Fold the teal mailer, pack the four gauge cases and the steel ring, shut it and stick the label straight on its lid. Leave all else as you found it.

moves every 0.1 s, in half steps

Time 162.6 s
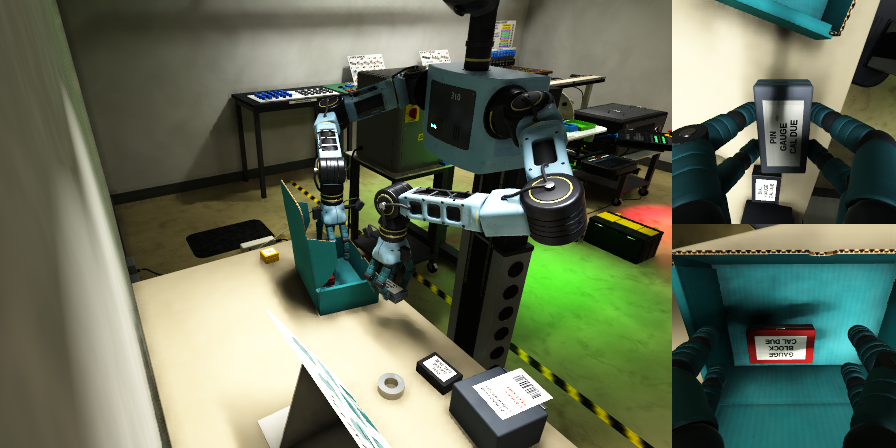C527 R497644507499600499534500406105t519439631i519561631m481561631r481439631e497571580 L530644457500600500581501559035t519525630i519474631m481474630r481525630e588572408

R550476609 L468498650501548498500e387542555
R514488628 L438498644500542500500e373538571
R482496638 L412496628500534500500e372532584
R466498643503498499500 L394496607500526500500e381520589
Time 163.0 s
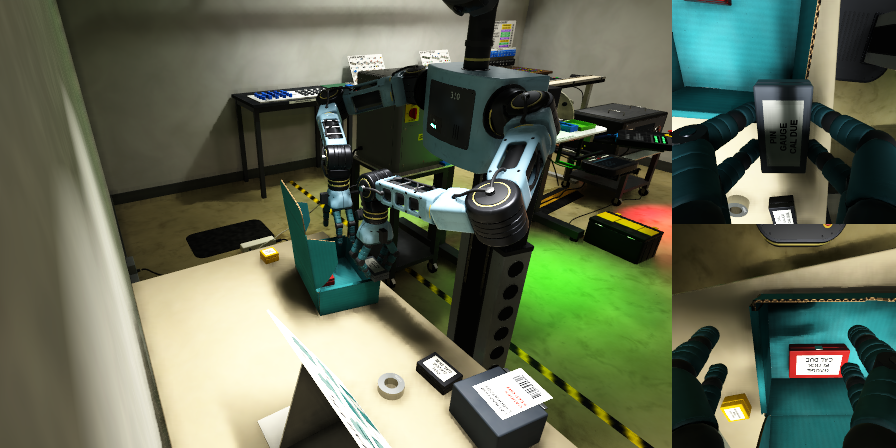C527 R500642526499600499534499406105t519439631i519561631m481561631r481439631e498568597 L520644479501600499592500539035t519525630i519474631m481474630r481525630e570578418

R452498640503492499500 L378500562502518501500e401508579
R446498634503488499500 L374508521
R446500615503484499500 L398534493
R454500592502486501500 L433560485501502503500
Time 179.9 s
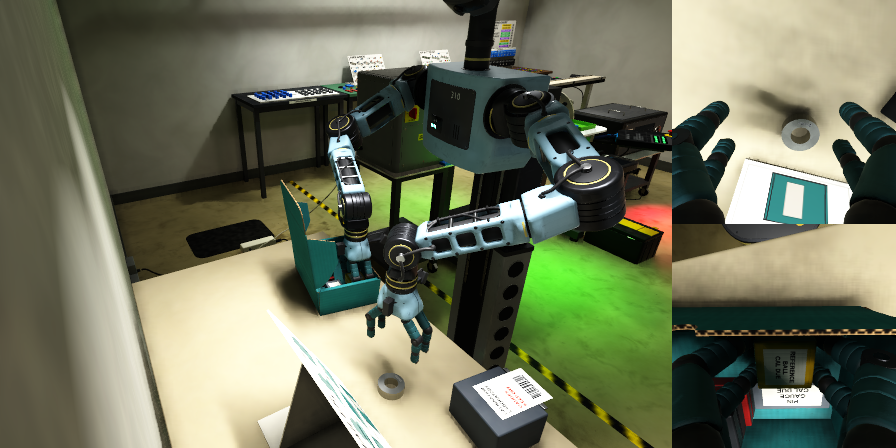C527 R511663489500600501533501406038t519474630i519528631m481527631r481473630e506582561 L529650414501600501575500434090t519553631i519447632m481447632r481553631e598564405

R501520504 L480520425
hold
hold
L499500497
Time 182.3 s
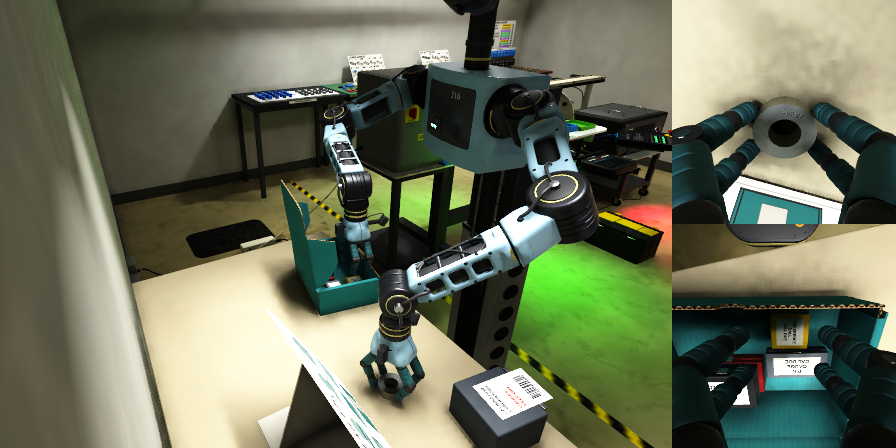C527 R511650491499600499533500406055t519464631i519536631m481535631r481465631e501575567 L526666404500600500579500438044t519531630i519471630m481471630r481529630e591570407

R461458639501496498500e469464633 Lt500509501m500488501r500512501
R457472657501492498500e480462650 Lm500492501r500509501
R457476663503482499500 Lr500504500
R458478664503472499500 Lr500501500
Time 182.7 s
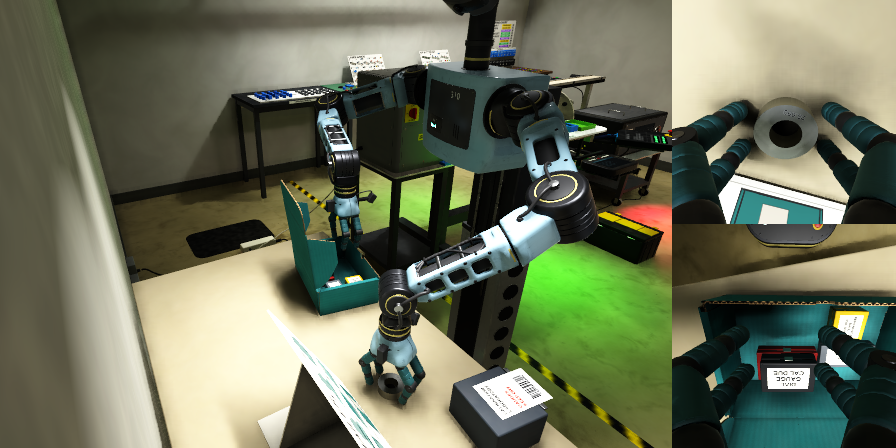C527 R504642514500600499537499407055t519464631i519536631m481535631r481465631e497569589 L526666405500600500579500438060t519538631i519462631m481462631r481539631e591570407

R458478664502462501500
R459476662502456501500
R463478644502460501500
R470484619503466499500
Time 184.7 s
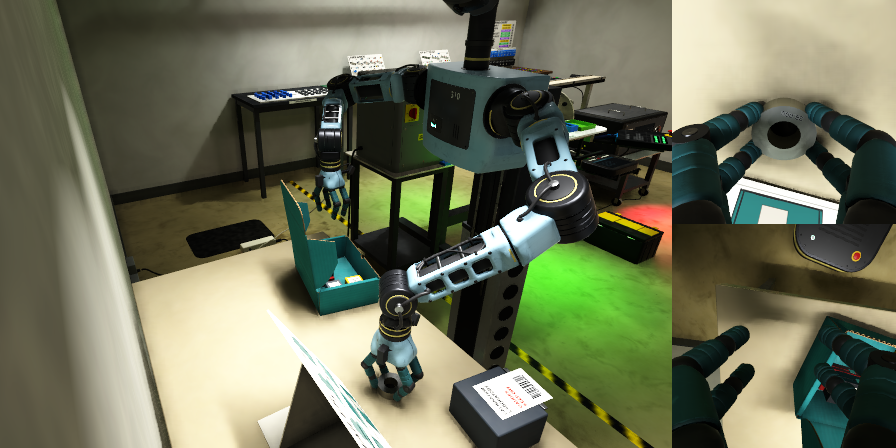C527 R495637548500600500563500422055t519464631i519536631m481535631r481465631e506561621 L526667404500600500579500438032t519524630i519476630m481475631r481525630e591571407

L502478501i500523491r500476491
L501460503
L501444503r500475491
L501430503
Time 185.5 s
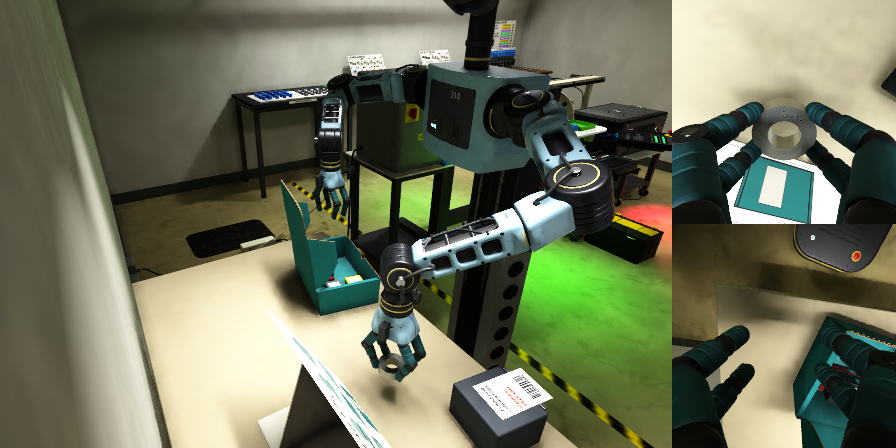C527 R495637548500600500563500422055t519464631i519536631m481535631r481465631e506561621 L526653404500600500579500438032t519525630i519476630m481475631r481526630e596565405

L502494501
Lm500534484
hold
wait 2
R485478495501480503500t499503500i500496500m500496500r500504500 L503490527500504500500t500479492i500532485r500466484
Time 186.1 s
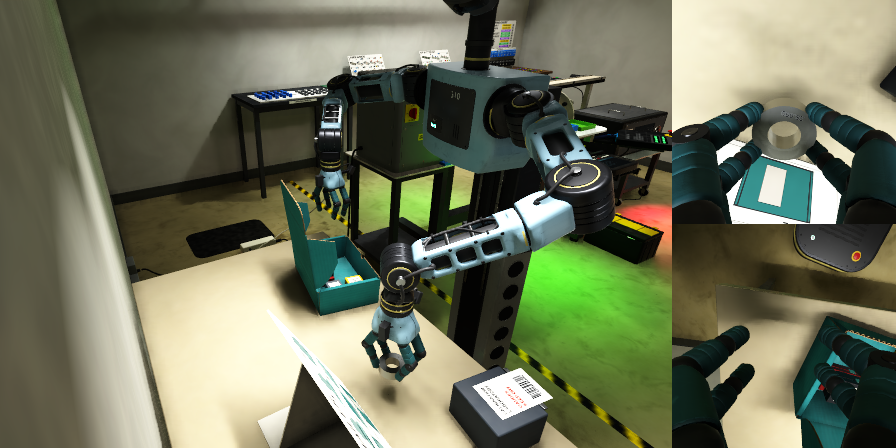C527 R495637548500600500563500423055t519464631i519536631m481535631r481465631e506561621 L526653404500600500579500438032t519525630i519476630m481475631r481526630e596565405

R465456485503460503500t499507499i500489499m500489499r500511499 L506480555500508500500
R440426472504432508500t500501500i500499500m500499500r500500501e477464470 L510468591500514500500
R422404463506414508500m500503500e472454458 L514460620500520500500e503488497
R411388458505400510500e472448454 L517456638500524500500e496492499
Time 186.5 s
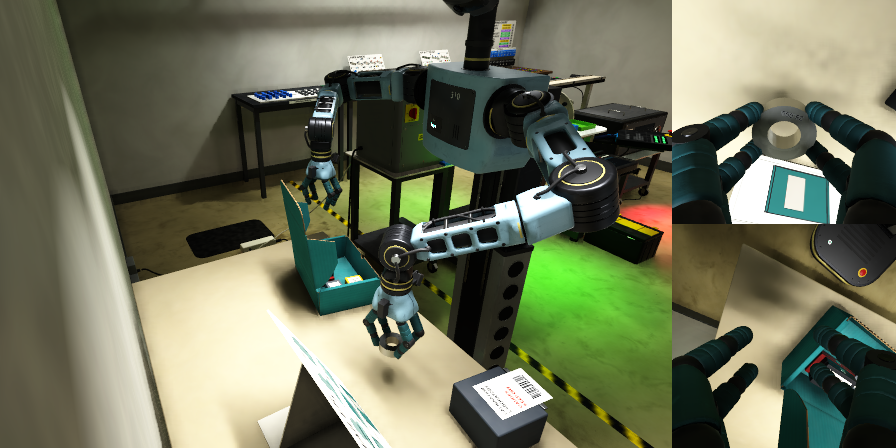C527 R486626544497600502586504449050t519467631i519533631m481533631r481467631e504557617 L527648418500600500574500432032t520524630i519476630m481475631r481526630e597564405

R405380456504394512500r500497500 L515458648500526500500e483496500
R404378455502390513500 L511466653500526500500e466506505
R405380456501392515500 L504476654500526500500
R417394460500404513500 L493484655502528501500
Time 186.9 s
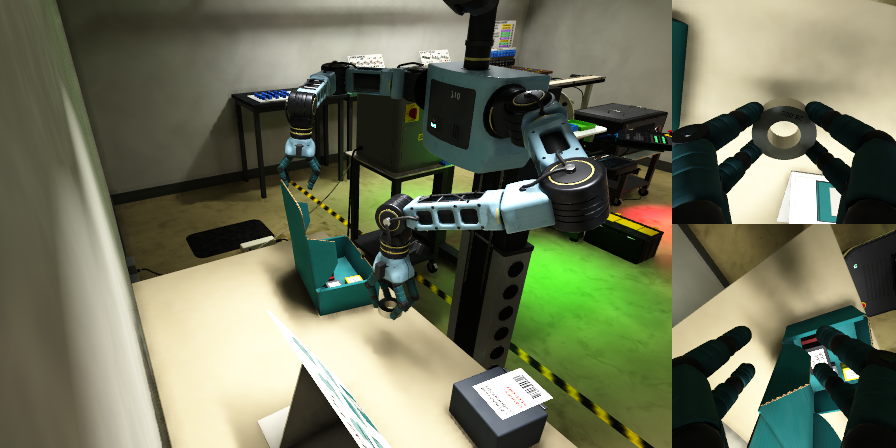C527 R470608537490599499599510505052t519466631i519534631m481535631r481465631e500549611 L529644441500600499564499423032t520524630i519476630m481475631r481526630e593564405

R433412468499422510500 L483492655503528499500
R456442480499448508500 L475496654503528499500
L470496655500530500500e386538551
L466496654500530500500e382534562
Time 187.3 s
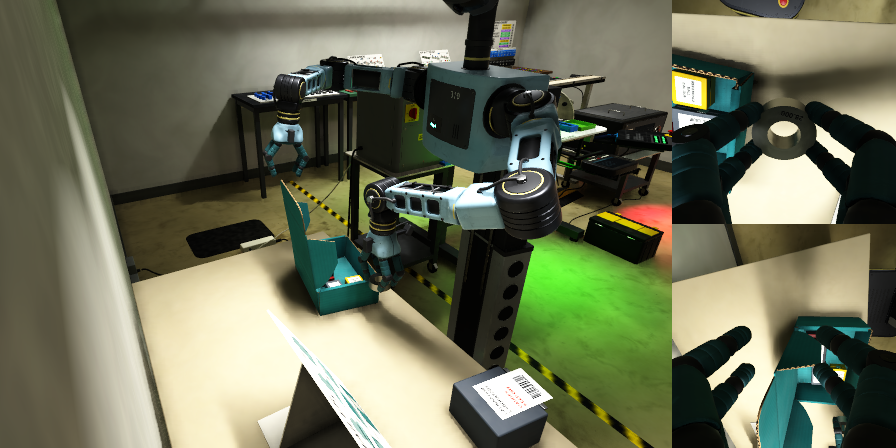C527 R463599533487599496594513532052t519466631i519534631m481535631r481465631e499545607 L525643465500600499551499414032t520524630i519476630m481475631r481525630e579570410

L461496652502530501500e382530575
L449496648502526501500e384528586
L439498642502522501500e388526598
L430498636501516503500e395522609
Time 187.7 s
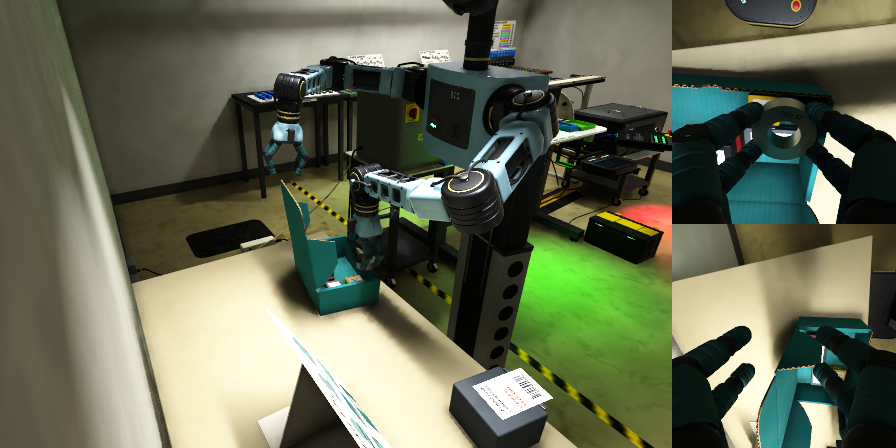C527 R463598533487599496593514533052t519466631i519534631m481535631r481465631e499545607 L516643487501600499538499408032t520524630i519476630m481475631r481525630e560575423

L423500632501512503500e405518617
L423506627501508503500e418514622
L428516617501506503500
L448540586
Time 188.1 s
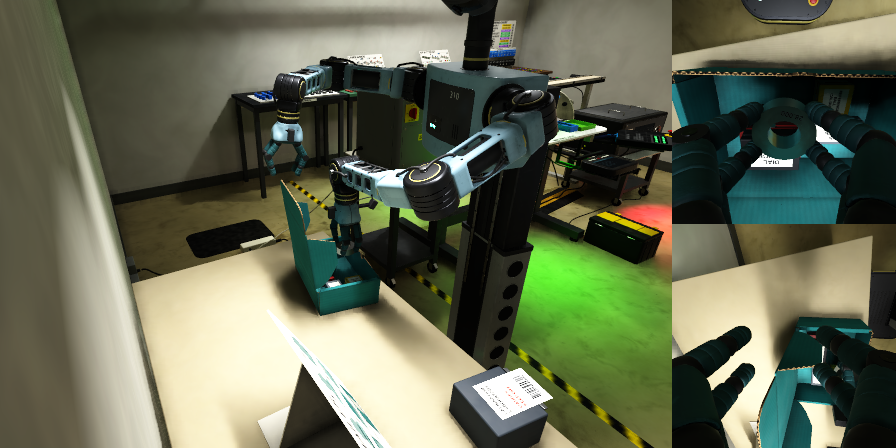C527 R463599534487599496593514533052t519466631i519534631m481535631r481465631e499545607 L504645507501600499534499406032t520524630i519476630m481475631r481525630e547578442

L469564551501502503500t498480493i501533484m501534484r501466484
L486582521
L497588503
L501580498
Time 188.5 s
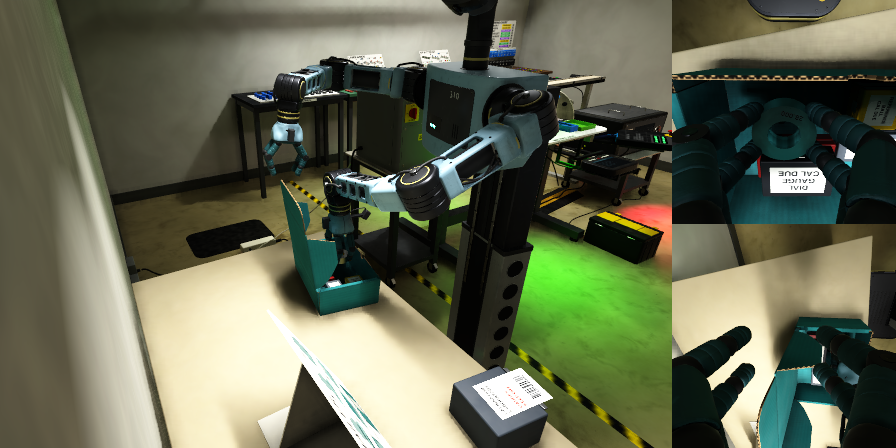C527 R463599533487599496593514533052t519466631i519534631m481535631r481465631e499545607 L502657512501600500533499406032t519524630i519476630m481475631r481525630e545582451

L504570495
L503550497
L501532496i501533484m501535484r501465484
R503498499 L501518496
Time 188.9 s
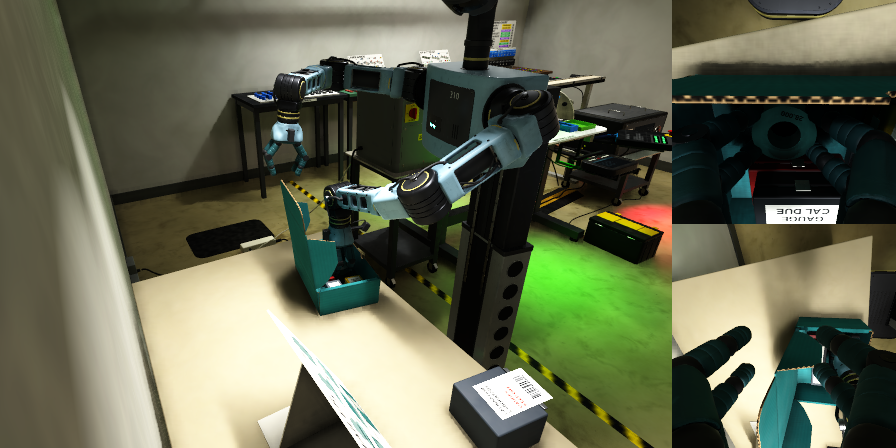C527 R463599534487599495593514533052t519466631i519534631m481535631r481465631e499545607 L501666512500600500533500406032t519524630i519476630m481475631r481525630e546586454

hold
L503502497i501533484m501534484r501466484
hold
Li501533484m501534484r501465484
Li501533484m501535484r501465484
Li501533484m501535484r501465484
Li501533484m501535484r501465484
R503498497 Li501533484m501535484r501465484
R504498495 Li501533484m501535484r501466484
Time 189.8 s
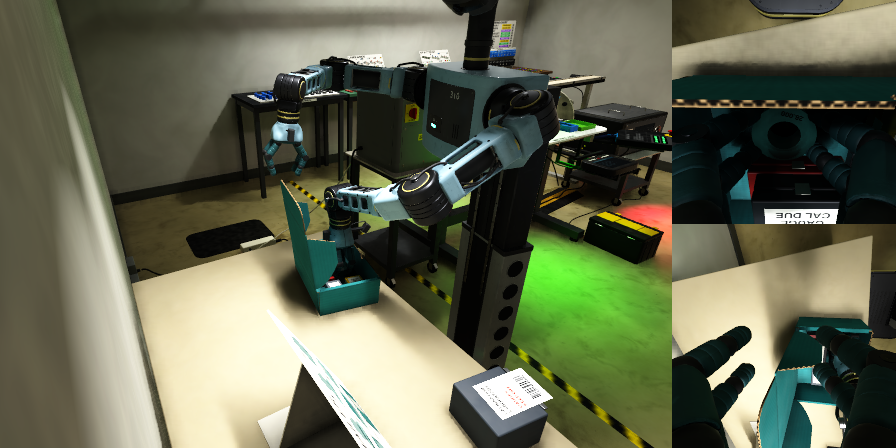C527 R463598534487599495593514533052t519466631i519534631m481535631r481465631e499545607 L502666512500600500533500406032t519524630i519476630m481475631r481525630e546587454

Li501533484m501534484r501466484
R506498496 Li501533484m501534484r501465484
Li501533484m501535484r501465484
Li501533484m501535484r501465484
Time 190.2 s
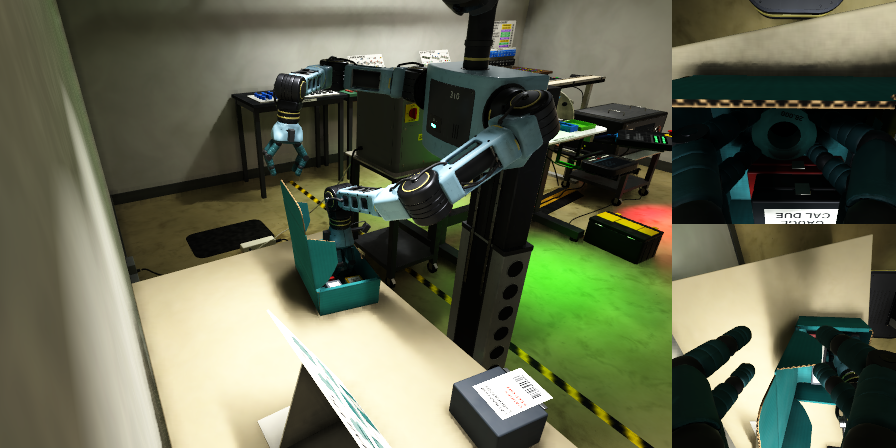C527 R463598533487599495593514533052t519466631i519534631m481535631r481465631e499545606 L502666512500600500533500406032t519524630i519476630m481475631r481525630e546587454

Li501533484m501535484r501465484
Li501533484m501535484r501465484
L503498499500500500500i501533484m501535484r501465484
Li501533484m501535484r501465484
Li501533484m501535484r501465484
R503498499 Li501533484m501535484r501465484
Li501533484m501535484r501465484
Li501533484m501535484r501465484
L503498499i501533484m501535484r501465484
Li501533484m501535484r501465484
Lt499484495i501528488m501529488r501471488
Lt500494499i500511497m501512497r500488497
Lt500501500i500499500m500499500r500501500
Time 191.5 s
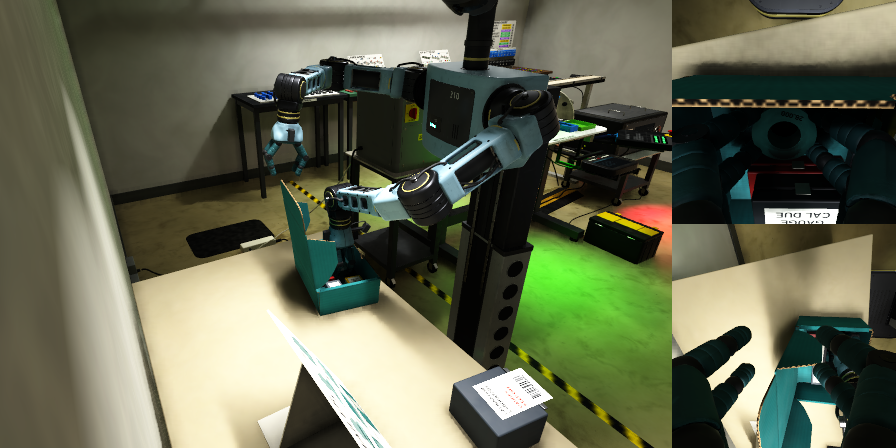C527 R463598533487599495593514533052t519466631i519534631m481535631r481465631e499545606 L501666512500600500533500406033t519525630i519476630m481474631r481526630e546587454

Lt500503500i500497500m500497500r500503500
Lt500504500i500495500m500495500r500504500
Lt499509500i500491500m500491500r500508500
Lt499508501i500491500r500508500
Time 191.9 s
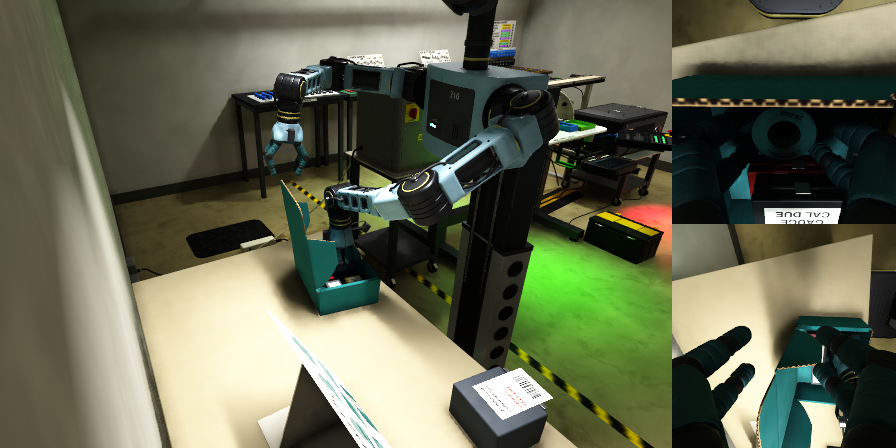C527 R463598533487599495593514533052t519466631i519534631m481535631r481465631e499545606 L502666512500600500533500406043t519530630i519470630m481469631r481531631e546587454

Li500494500m500495500r500505500
hold
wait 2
L503498499
L503490497
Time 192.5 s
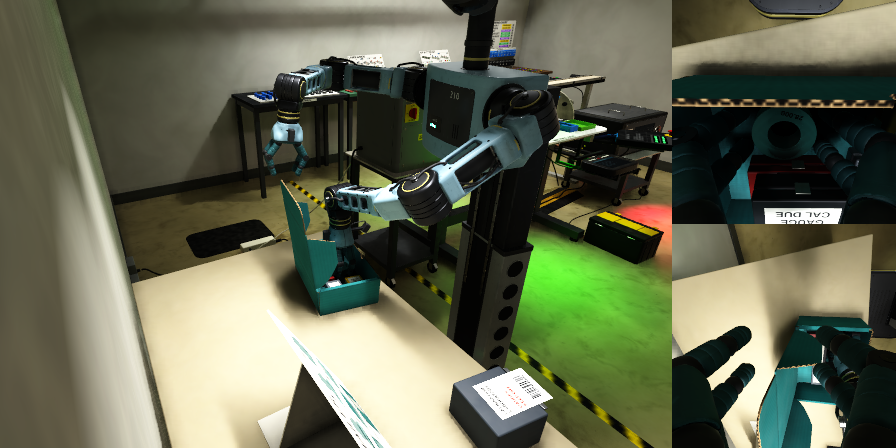C527 R463598533487599495593514533052t519466631i519534631m481535631r481465631e499545606 L502666512500600500533500406055t518536631i519465630m481464631r481535631e546587454

L503460497
L503422497
L502388494498502499500
L503368486498508499500
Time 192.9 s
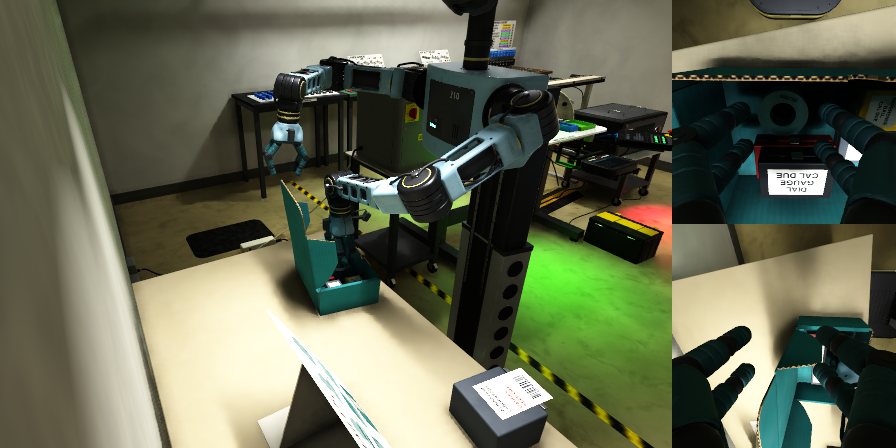C527 R463598533487599495593514533052t519466631i519534631m481535631r481465631e499545606 L502657511499600500533500406055t518536631i519465630m481464631r481535631e546583451

L512358472492530497500
L524354458484556496500e484422456
L527358448475580498500e485412459
L523366442470596500500
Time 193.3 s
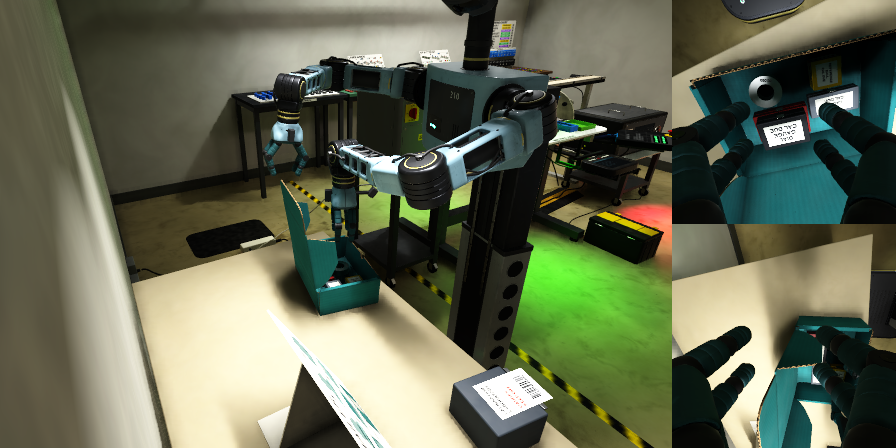C527 R463598533487599495593514533052t519466631i519534631m481535631r481465631e499545606 L504632505498600492504493400055t518536631i519465630m481464631r481535631e543573444

L508380441469606504500
L497394444468610508500
L483404445469612510500
L476410443469610515500
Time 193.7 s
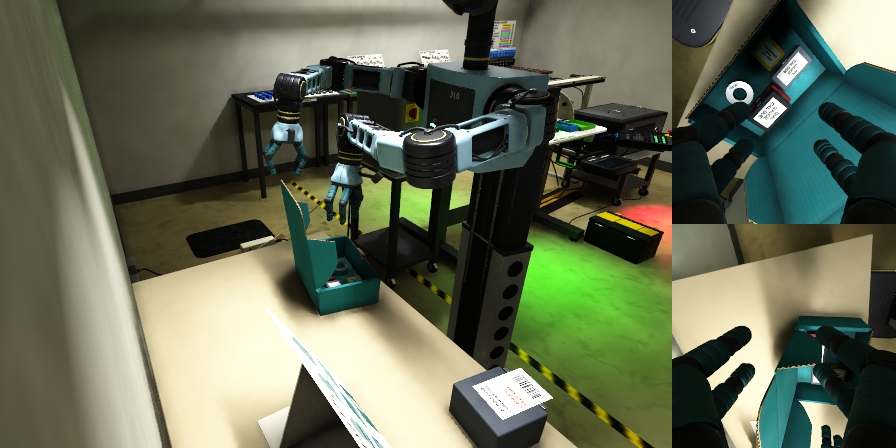C527 R463598533487599495593514533052t519466631i519534631m481535631r481465631e499545606 L503617497487598482456478413055t518536631i519465630m481464631r481535631e543560438

L465410438471606515500
L452408432477600517500
L434404423481582517500
L421404419487562512500
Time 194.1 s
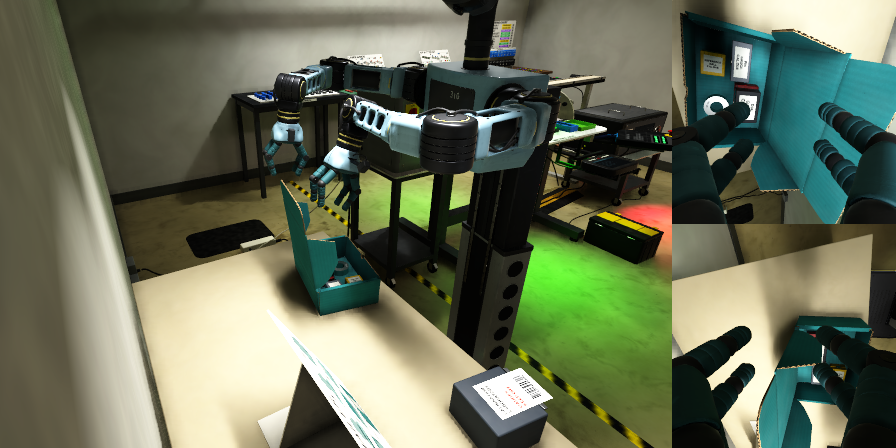C527 R463598533487599495593514533052t519466631i519534631m481535631r481465631e499545606 L494601486467593483419462455055t518536631i519465630m481464631r481535631e548550429

L416420419492540510500e534460463
L419444429495528507500
L434484447
L453518466499508504500
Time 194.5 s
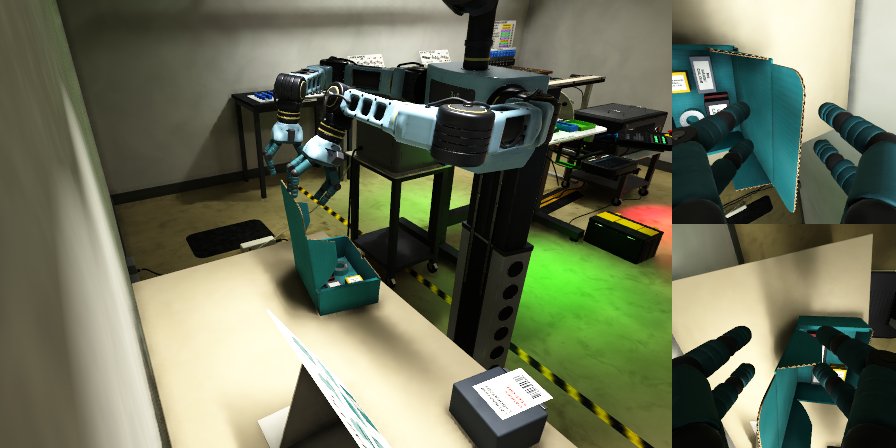C527 R463598533487599496593514533052t519466631i519534631m481535631r481465631e499545606 L481594475461591486414459469055t518536631i519465630m481464631r481535631e552545425

L469538480
L480540491
L489530494
L496516499499500502500
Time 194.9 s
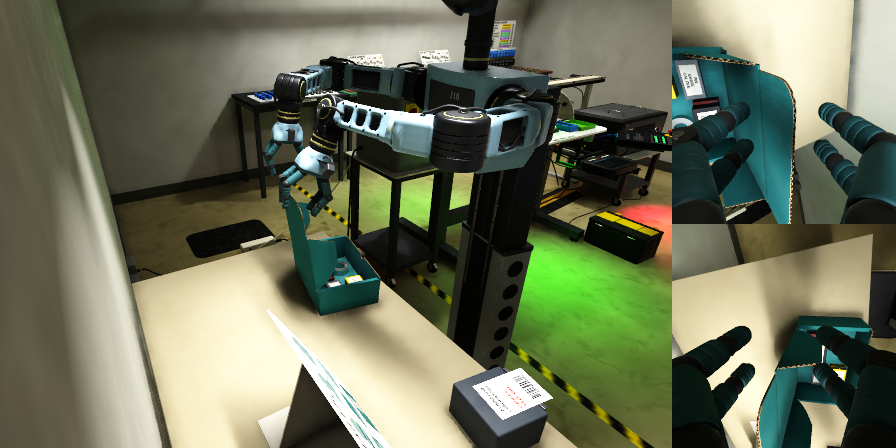C527 R463598533487599496593514533052t519466631i519534631m481535631r481465631e499545606 L477599473461591486414458470055t518536631i519465630m481464631r481535631e552548425

hold
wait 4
L503498499
L503498497
hold
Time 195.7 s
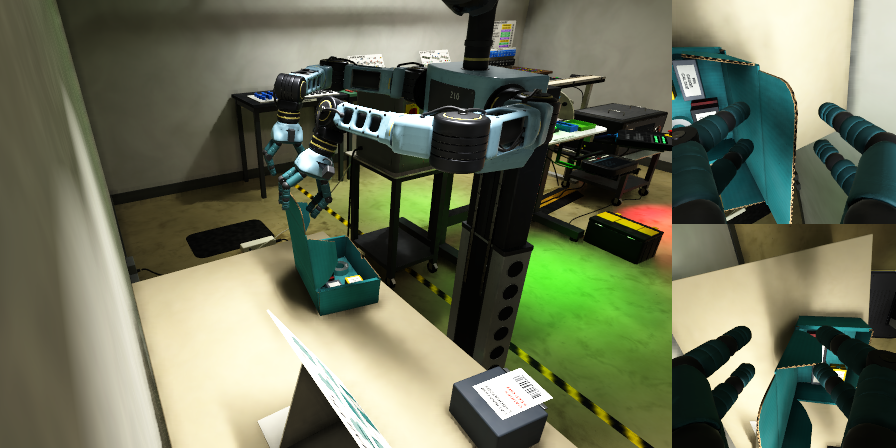C527 R463598533487599496593514533052t519466631i519534631m481535631r481465631e499545606 L477600473460591486414458470055t518536631i519465630m481464631r481535631e552549425

hold
hold
Lt500495500i500505500m500505500r500495500
hold
Lt500495500m500505500
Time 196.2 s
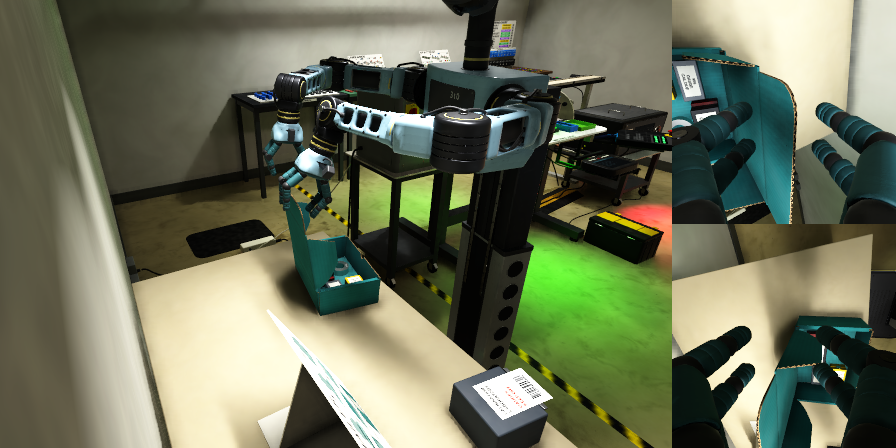C527 R463598533487599496593514533052t519466631i519534631m481535631r481465631e499545606 L477600473460591486414458470049t518532631i519467630m481467631r481533631e552549425

Lt500495500i500504500m500505500r500495500
Lt500495500i500504500m500505500
Lt500495500i500504500m500505500r500496500
Lt500495500i500504500m500505500r500496500
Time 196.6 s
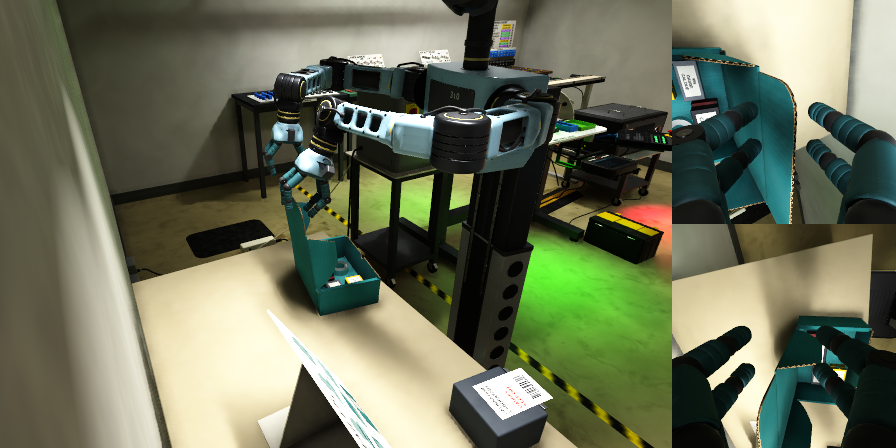C527 R463598533487599496593514533052t519466631i519534631m481535631r481465631e499545606 L477600473460591486414458470039t518527631i519472631m481472631r481528631e552549425

Lt500495500i500504500m500505500r500496500
Lt500495500i500504500m500505500r500496500
Lt500495500i500504500m500505500r500496500
Lt500495500i500504500m500505500r500496500
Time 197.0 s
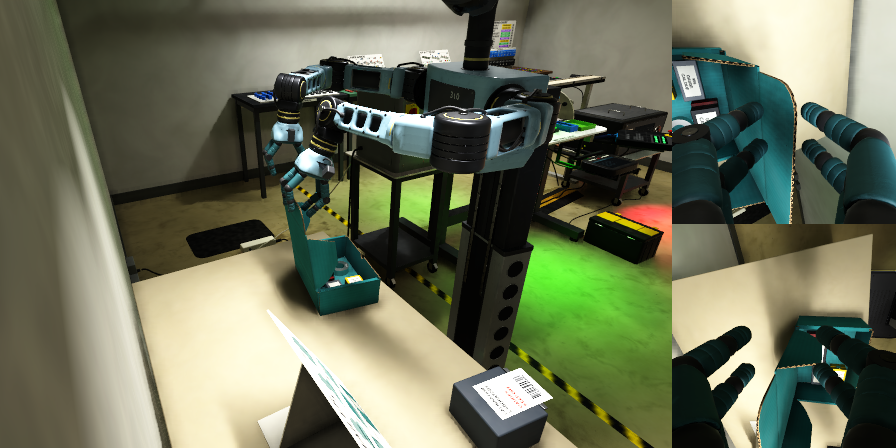C527 R463598533487599496593514533052t519466631i519534631m481535631r481465631e499545606 L477600473460591486414458470028t518520631i519476631m481478631r481524631e552549425

Lt500495500i500504500m500505500r500496500
Lt500495500i500499500m500505500r500496500
Lt500495500m500505500r500496500
Lt500495500m500505500r500496500
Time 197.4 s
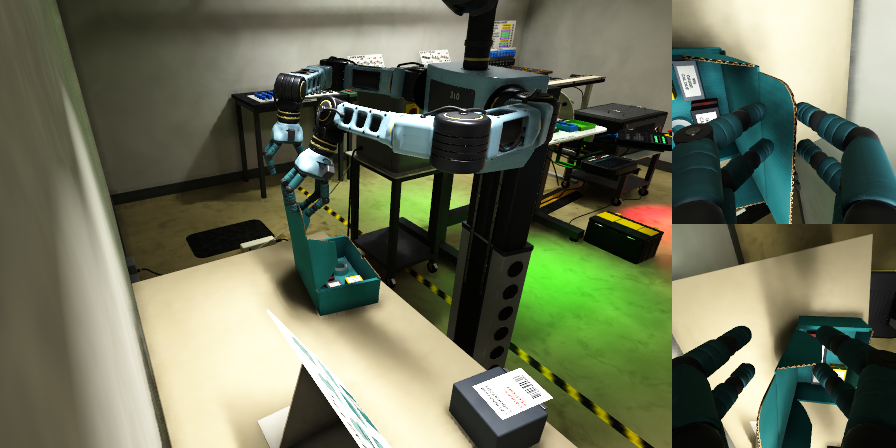C527 R463598533487599496593514533052t519466631i519534631m481535631r481465631e499545606 L477600473460591486414458470021t518514631i519477631m481484631r481519631e552549425

Lt500495500m500505500r500501500
Lt500495500m500505500
Lt500495500m500505500
Lt500495500i500499500m500505500
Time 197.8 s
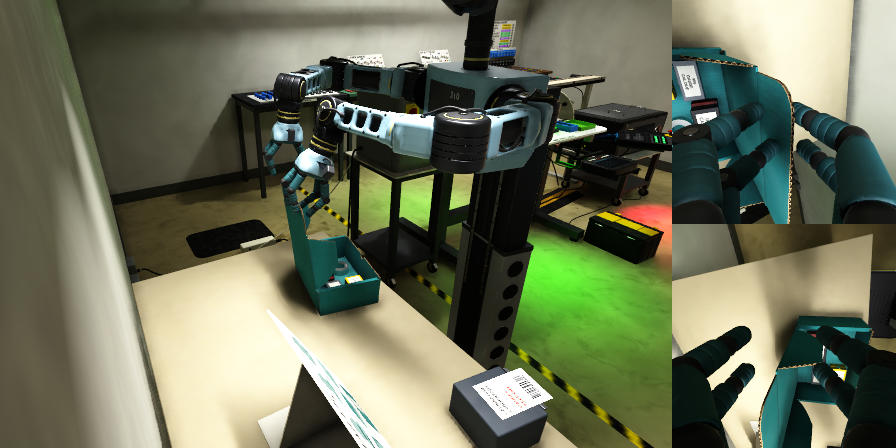C527 R463598533487599496593514533052t519466631i519534631m481535631r481465631e499545606 L477600473460591486414458470016t518508631i519476631m481489631r481520631e552549425

Lt500496498i500506499m500507497r500493498
L504500499t500484491i500525491m500524486r500474489
Lt500474482i500540478m500538471r500461476
Lt500472479i500538474m500541465r500464473
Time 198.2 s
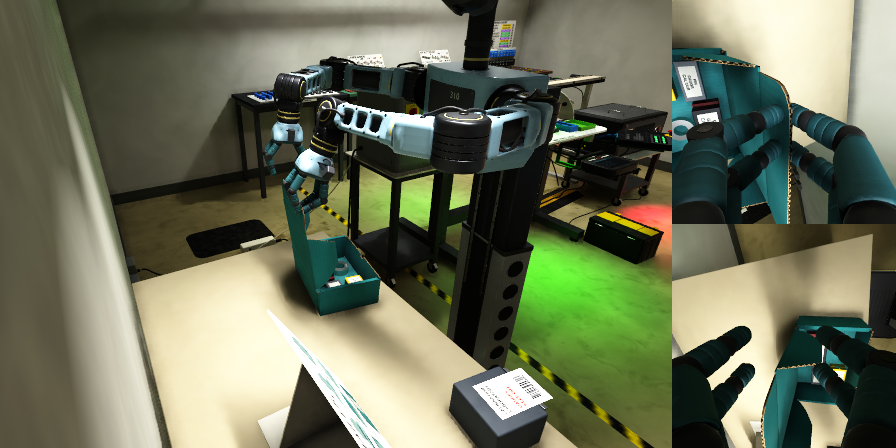C527 R463598533487599496593514533052t519466631i519534631m481535631r481465631e499545606 L478600473460591486414458471000t518505630i519493625m481492630r481507627e552549425

Li500526482r500469477
Lt500474481i500525484r500470477
Lm500539467
L504496501499498504500
L515500505494498517500
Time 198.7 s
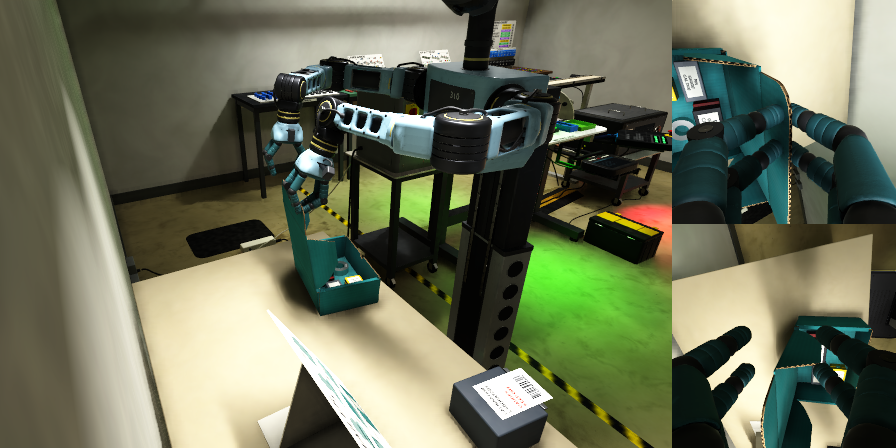C527 R463598533487599496593514533052t519466631i519534631m481535631r481465631e499545606 L478600473461591486414458471000t518505629i519493625m481492630r481507627e552549425

L529504508489498532500
L540510514484498545500
L543516515482498551500
L540524514484498552500
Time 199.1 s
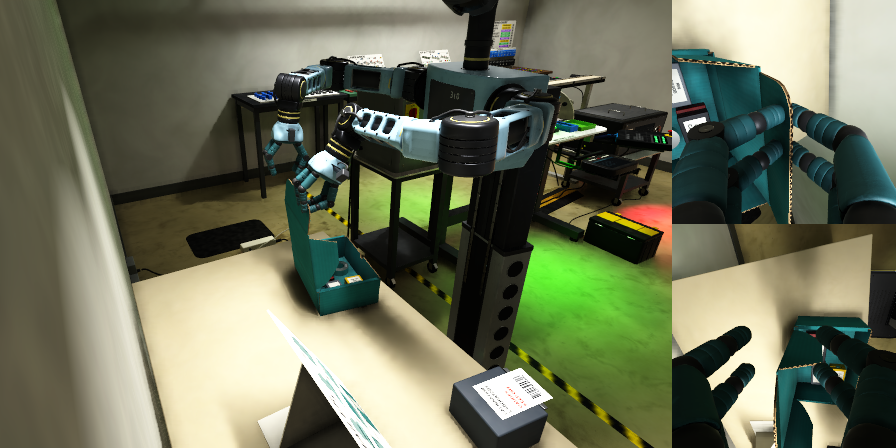C527 R463598533487599495593514533052t519466631i519534631m481535631r481465631e499545607 L481600474447582481422443474000t518505629i519494625m481493629r481507627e555550422

L536530513485500548500
L530536511487500542500
R500500494 L528540510489500536500i500522486m500537470r500469476
R511502464 L524542509490498533500i500525482m500537469
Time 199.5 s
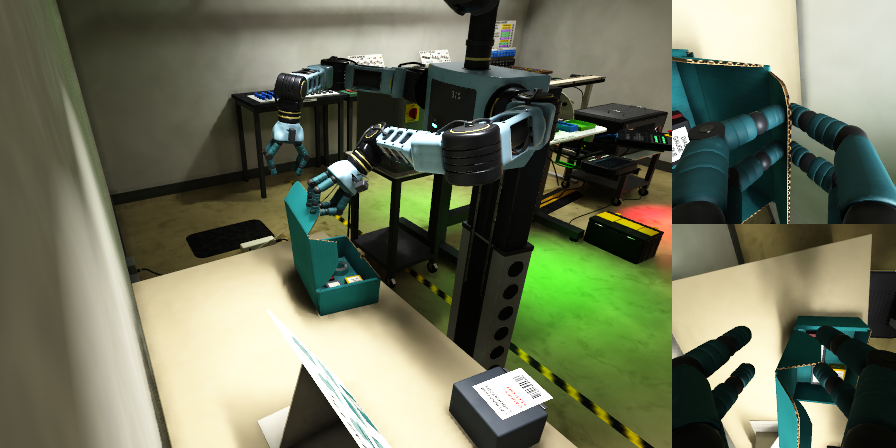C527 R463598533487599495593514533052t519466631i519534631m481535631r481465631e498545606 L486603476428564474439423479000t518506629i519494625m481494629r481507627e556554421

R526504428 L523542508490500533500
R539504397 L521542507490500533500i500527480r500471478
R546504383 L520542505490500535500
R548504377e487494395 L516542504490500535500i500528479m500538468r500472480
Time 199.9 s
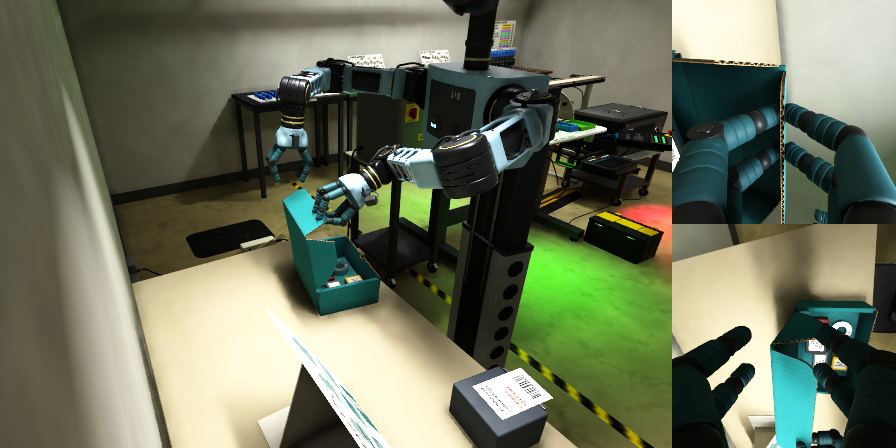C527 R467599520487599496593514533052t519466631i519534631m481535631r481465631e496546596 L489608477417547470456411485000t518505629i519493626m481493629r481505625e554560423

R548506377 L511542504488500534500
R546510378 L508542503488500534500
R543516386 L504540501490502533500t500475483i500530477m500539466r500474481
R534530412 L504530501494502523500e489522517
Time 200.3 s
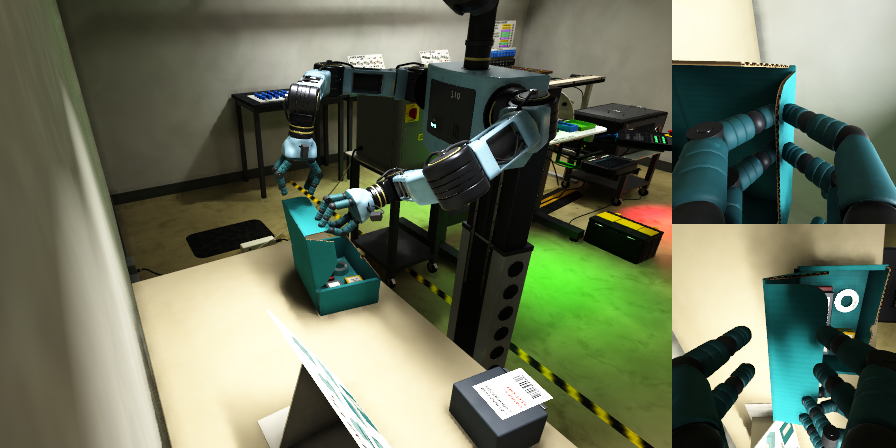C527 R474601501487599496593514533052t519466631i519534631m481535631r481465631e495546578 L490613477410528467474404491000t518504628i519492627m481493630r481504625e552566427

R524544445
R513554475 Li500531476r500475483
R505556491 L502508501
R503542499
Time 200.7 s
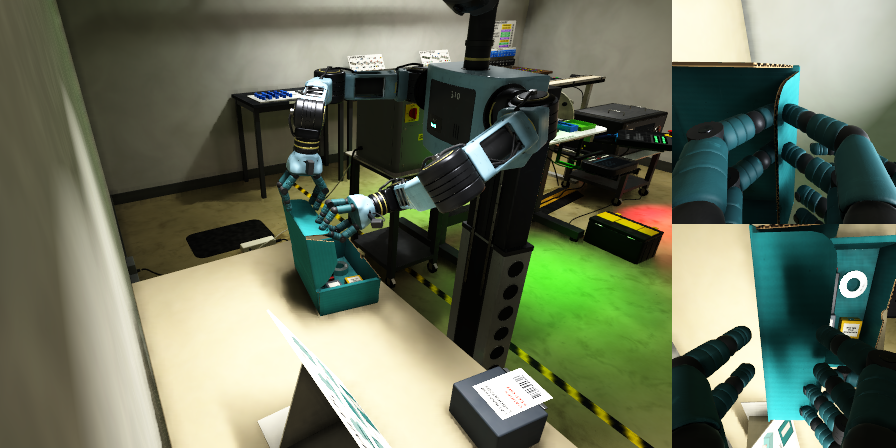C527 R477608494487599496593514533052t519466631i519534631m481535631r481465631e495549572 L490615477408522467480402493000t518504628i519491627m481493630r481504625e551567429

R502526501 Lt500476484i500531474m500539465
hold
hold
Li500532474r500476485
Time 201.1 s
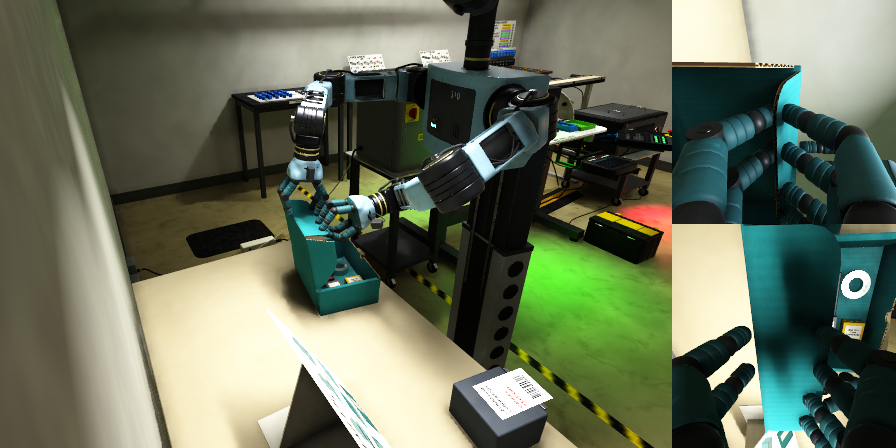C527 R477611494487599496593514533052t519466631i519534631m481535631r481465631e495551572 L490615477408522467479402493000t518504628i519491627m481493630r481504625e551568429

Ri500501500
Rm500500501 Lt500481489i500527480m500534473r500481488
Lt500492496i500512494m500515492r500492496
Ri500501501 Lt500501500i500499500m500499500r500501500
Lt500503500i500497500m500497500r500503500
